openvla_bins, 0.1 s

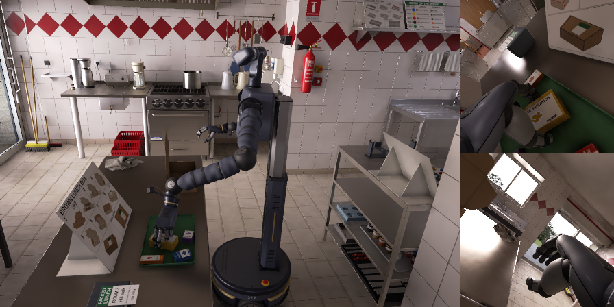R -188 -99 2170, -69 70 19, -71 -61 -35, 35, tips 15 22 124, 21 73 125, 4 72 125, -13 73 122, -28 75 109. L -273 349 1313, -3 92 38, 23 -37 90, 71, tips 15 -4 125, 24 -90 126, 6 -90 125, -10 -40 66, -21 -40 59. Base. Camera 1740, 3 -92 -38

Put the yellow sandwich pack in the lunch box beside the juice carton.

128 128 128 128 128 128 95 128 128 128 128 128 128 128 128 128 128 128 128 128 128 128 128 128 128 128 128 128 188 128 127 128 128 129 128 128 128 128 128 128 128 128 128 128 128 128 128
